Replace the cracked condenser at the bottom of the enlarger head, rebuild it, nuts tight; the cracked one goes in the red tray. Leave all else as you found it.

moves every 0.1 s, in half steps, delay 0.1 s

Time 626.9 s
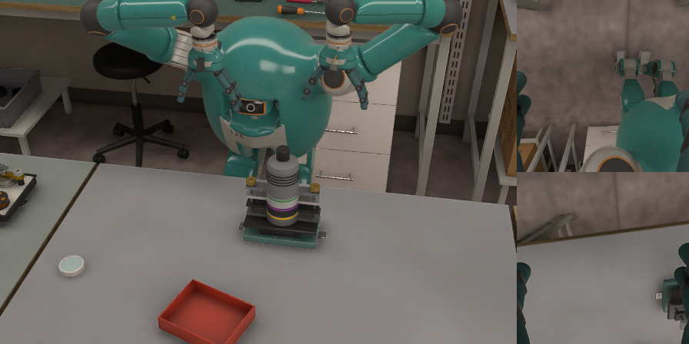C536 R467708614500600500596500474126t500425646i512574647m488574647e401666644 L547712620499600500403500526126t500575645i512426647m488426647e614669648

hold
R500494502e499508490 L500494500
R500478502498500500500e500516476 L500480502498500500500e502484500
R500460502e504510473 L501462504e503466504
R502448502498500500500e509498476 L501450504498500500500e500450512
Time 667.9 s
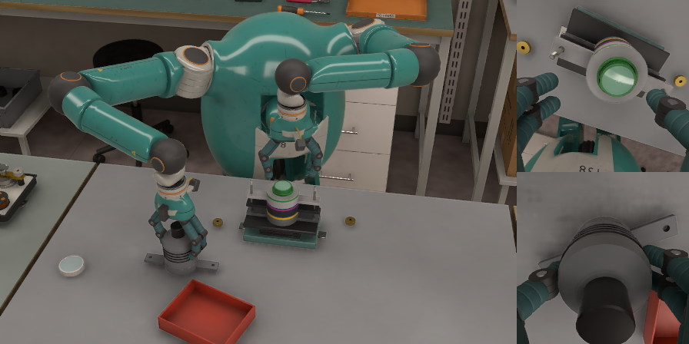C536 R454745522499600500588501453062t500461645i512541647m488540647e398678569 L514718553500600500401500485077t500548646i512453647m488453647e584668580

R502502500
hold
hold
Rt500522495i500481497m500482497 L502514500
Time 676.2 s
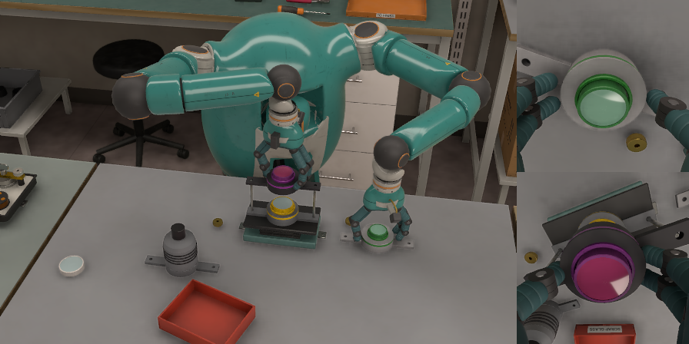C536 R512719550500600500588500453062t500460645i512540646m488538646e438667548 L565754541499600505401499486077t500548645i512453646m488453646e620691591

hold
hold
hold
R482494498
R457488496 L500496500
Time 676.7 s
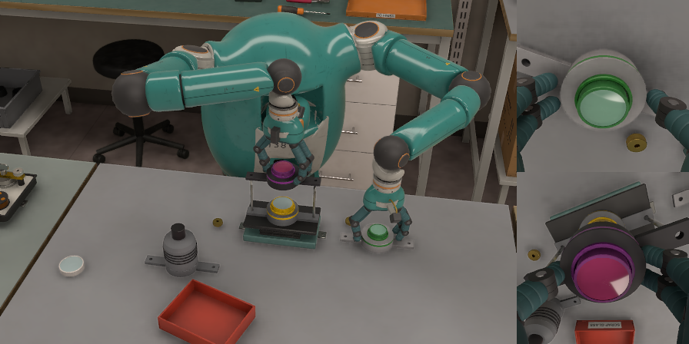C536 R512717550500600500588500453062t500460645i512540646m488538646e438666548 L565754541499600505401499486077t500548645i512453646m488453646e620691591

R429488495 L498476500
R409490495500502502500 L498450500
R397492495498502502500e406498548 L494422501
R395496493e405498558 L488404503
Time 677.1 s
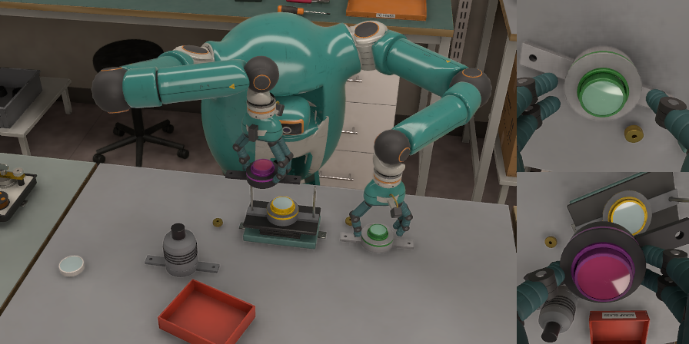C536 R498714549500600500588500453062t500460645i512540646m488538646e424666553 L564749541499600505401499486077t500548645i512453646m488453646e620689592

R397506493e408504564 L476398504
R399520492500500502500e416510565 L463402508500500500500
R409542493e428514564 L443414512498502500500
R423562496498500502500 L425428514
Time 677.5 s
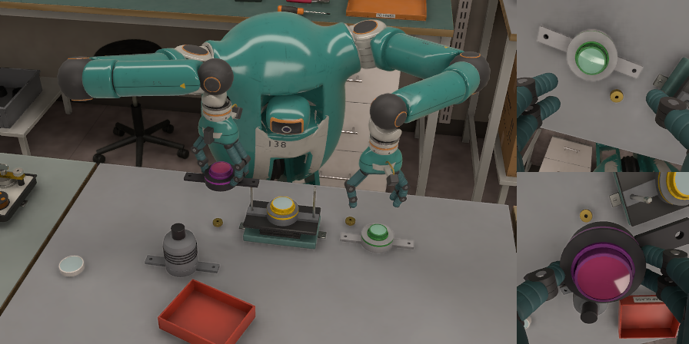C536 R475716548499600499588500453062t500460645i512540646m488538646e404667567 L560728542499600504401500486077t500548645i512453646m488453646e616678591

R441582498 L411452517
R459592496 L399474518498500500500
R476598496 L395494519498502500500e431482473
R486596499 L393504519498502500500
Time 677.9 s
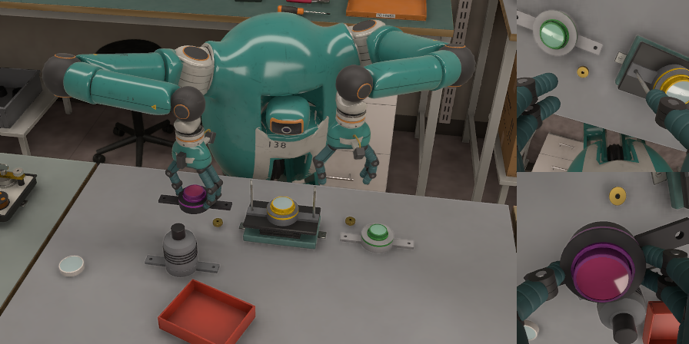C536 R461733547498600498588501453062t500460645i512540646m488538646e394671577 L541717546499600503401500487077t500548645i512453646m488453646e604671585

R494580501 L395508519498500500500
R498562502 L403512518498500500500
R500540502 L425512516498502500500
R502524500 L451512511498502500500
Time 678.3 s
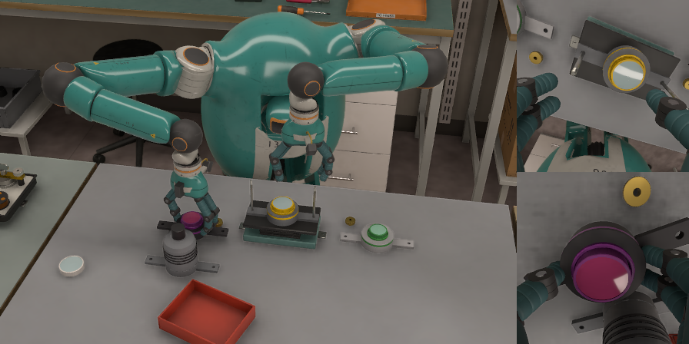C536 R459751547498600498588501453062t500460645i512540646m488538646e394676575 L518718551500600501401500488077t500548645i512453646m488453646e588669580

R502510500 L476508504498500500500
hold
hold
L500500500
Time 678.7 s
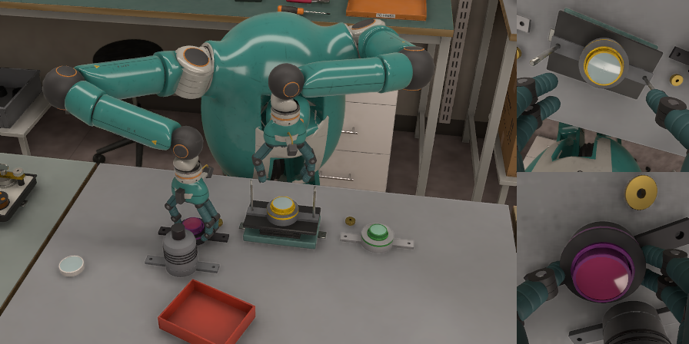C536 R459754547498600498588501453062t500460645i512540646m488538646e394677575 L512720552500600500401500488077t500548645i512453646m488453646e582669579

hold
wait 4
Rt500515498i500488499m500489499 L500518500
R500500500t500499500i500499500m500499500 L500538500
Rt500499500i500501500m500501500 L500560502
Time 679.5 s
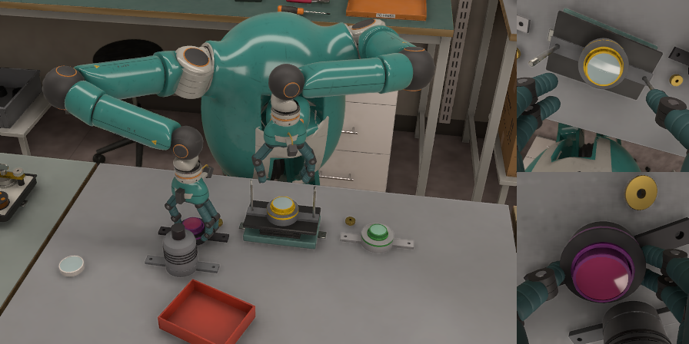C536 R459754547498600498588501453062t500460645i512540646m488538646e394677575 L512721552500600500401500488077t500548645i512453646m488453646e583670579

R500498500t500498500i500503500m500503500 L500572500
Rt500497500i500504500m500504500 L500574500
Rt500494500i500507500m500507500 L500566500
Rt500494500i500504500 L500548500
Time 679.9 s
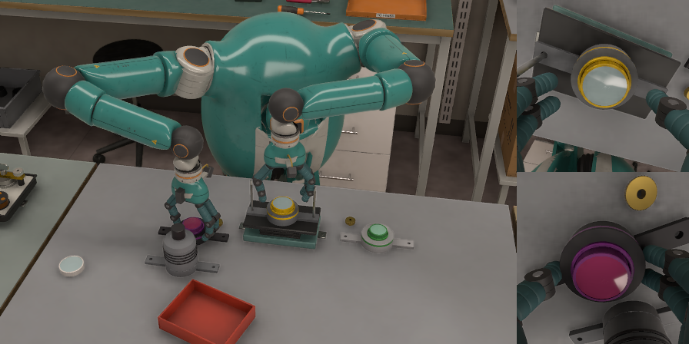C536 R459754547498600498588501453068t500457645i512543647m488541646e394677575 L512736552500600500401500488077t500548645i512453646m488453646e584678577

Rt500496500 L500532500
Rt500499500 L500516500
hold
hold
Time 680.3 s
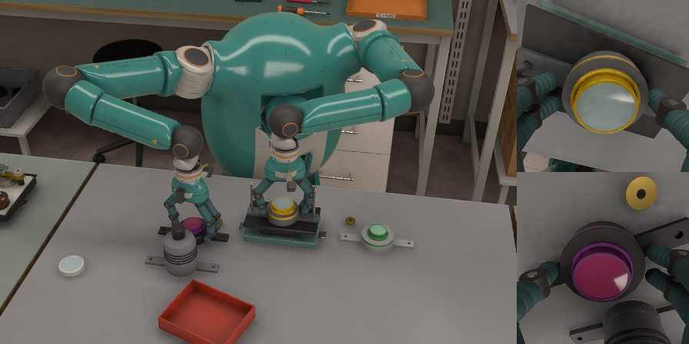C536 R459754547498600498588501453078t500452645i512547647m488547646e394677575 L512743552500600500401500488077t500548645i512453646m488453646e584682577

Lt500492500i500509500m500509500
Lt500489500i500513500m500512500
Lt500489500m500512500
Lt500497500i500502500m500501500
Lt500496500m500501500
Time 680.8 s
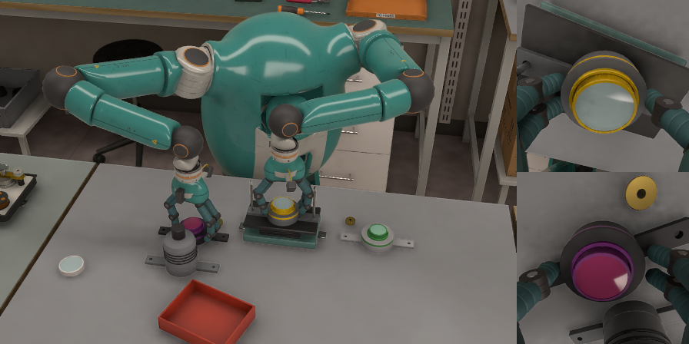C536 R459754547498600498588501453078t500452645i512547647m488547646e394677575 L512743552500600500401500488066t500543646i512460646m488461647e584682577

Lt500491499i500505499m500505499
Lt500490499i500507500m500507499
Lt500489499
Lt500489499i500508500m500508500
hold
Lt500492499i500506499m500506499
Lt500497500i500502500m500502500
Lt500501500i500499500m500499500
Lt500502500i500497500m500497500
Lt500503500i500497500m500497500
Lt500502500
Lt500499500i500504500m500505500
Lt500499500i500505500m500505500
Lm500505500
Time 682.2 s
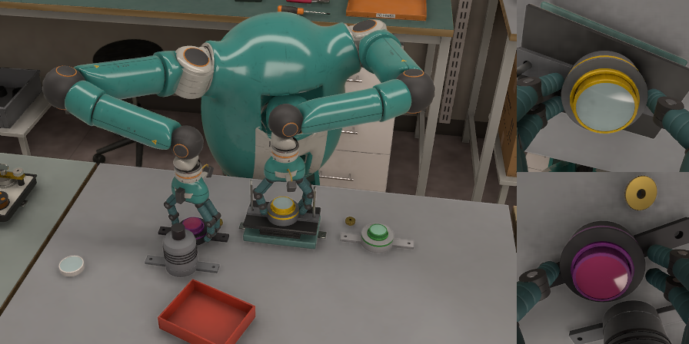C536 R459754547498600498588501453078t500452645i512547647m488547646e394677575 L512743552500600500401500488069t500546645i512459646m488460647e584682577

Li500505500m500499500
Lt500494500i500503500m500504500
Lt500483498i500511499m500512498
Lt500472495i500519497m500520496
Lt500471494i500522496m500522495
Lt500470494i500524495m500524495
hold
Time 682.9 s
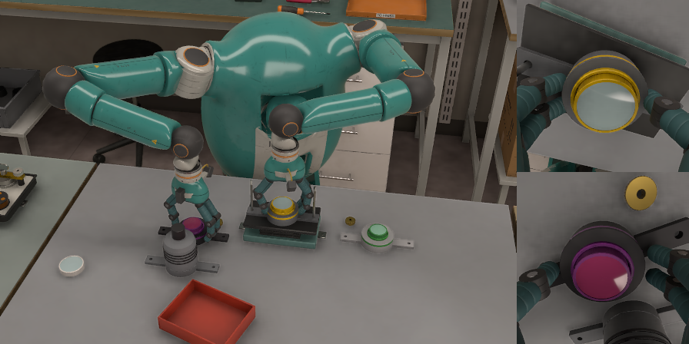C536 R459754547498600498588501453078t500452645i512547647m488547646e394677575 L512743552499600500401499488062t500542645i512462647m488463646e584682577

Li500524495
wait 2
L500484500
L500462500
L500440498
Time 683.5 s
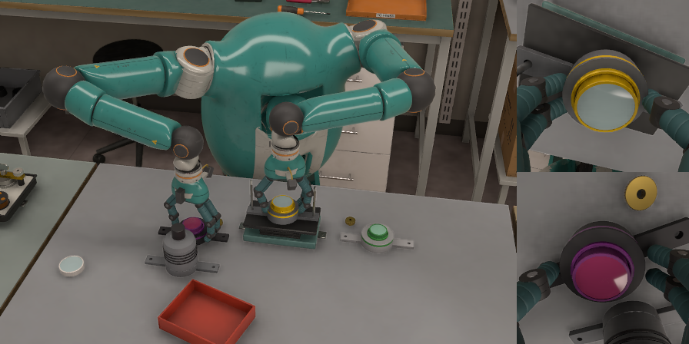C536 R459754547498600498588501453078t500452645i512547647m488547646e394677575 L512741552499600500401499488062t500542645i512462647m488464646e584681577

R500500500 L500426500
L500422500
L500426500
L500442500
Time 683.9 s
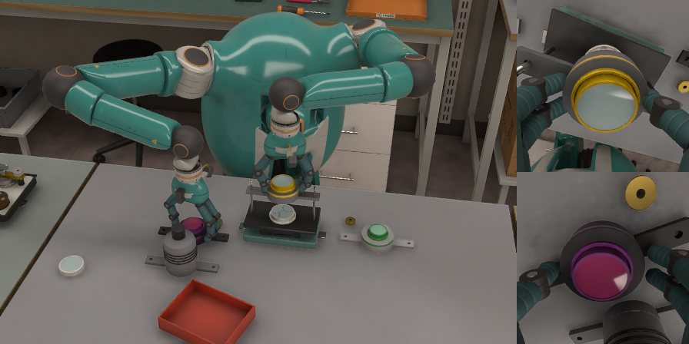C536 R459754547498600498588501453078t500452645i512547647m488547646e394677575 L512725552500600500401500488062t500542645i512462647m488464646e583674578

L498458500
L500478500
L500492500
hold
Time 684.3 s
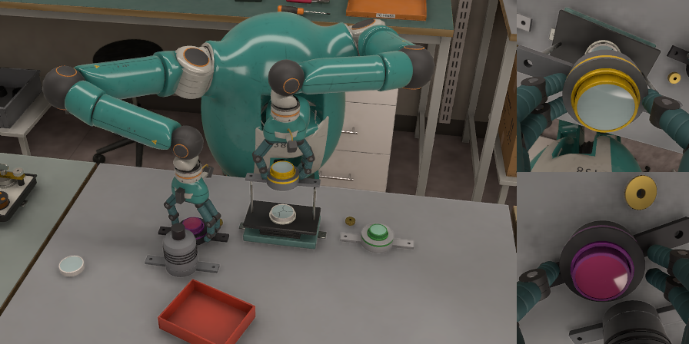C536 R459754547498600498588501453078t500452645i512547647m488547646e394677575 L512718552500600500401500488062t500542645i512462647m488464646e582669579

hold
R500476500 L512486499
R500450500 L530474495
R504424500 L559476490
R510408501 L585488485
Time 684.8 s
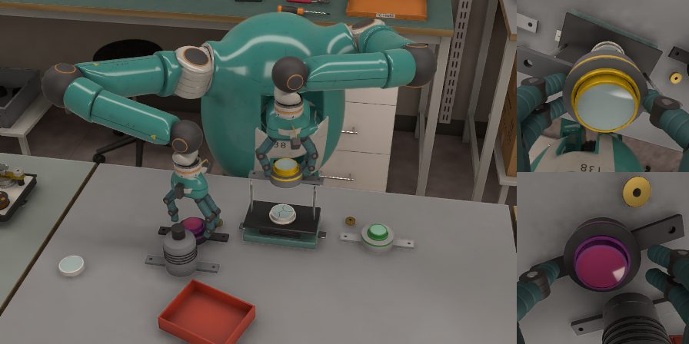C536 R459749547498600498588501453078t500452645i512547647m488547646e393675576 L515715552500600500401500488062t500542645i512462647m488464647e585667580

R522400502 L601496482
R534402502t500505500i500496500m500495500e524474483 L603500481
R555414502i500495500m500494500 L601504482
R573428505502500500500t500505500i500495500 L601506484
